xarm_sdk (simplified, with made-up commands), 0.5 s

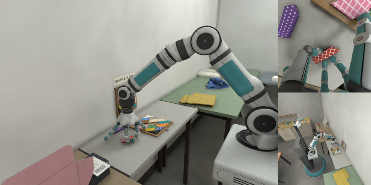R 595 150 16, 0 0 -100, -90 43 0, 27, tips 0 -21 147, 110 -36 131, 12 17 146, -13 18 147, -111 -36 131. Base. Camera 48 778 542, 57 -76 -32, -81 -59 -4
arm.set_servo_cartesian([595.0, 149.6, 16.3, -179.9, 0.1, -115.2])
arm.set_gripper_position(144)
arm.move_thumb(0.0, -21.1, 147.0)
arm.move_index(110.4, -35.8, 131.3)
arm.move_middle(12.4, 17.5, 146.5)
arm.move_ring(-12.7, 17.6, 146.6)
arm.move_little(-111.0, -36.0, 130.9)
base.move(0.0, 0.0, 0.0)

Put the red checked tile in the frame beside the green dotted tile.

arm.set_servo_cartesian([594.7, 145.5, 53.0, -177.0, 3.2, -119.1])
arm.set_gripper_position(66)
arm.move_thumb(0.0, -17.1, 145.2)
arm.move_index(103.9, -33.7, 136.0)
arm.move_middle(11.5, 15.6, 145.9)
arm.move_ring(-11.7, 15.7, 146.0)
arm.move_little(-107.5, -35.4, 133.4)
base.move(0.0, -0.1, 0.0)
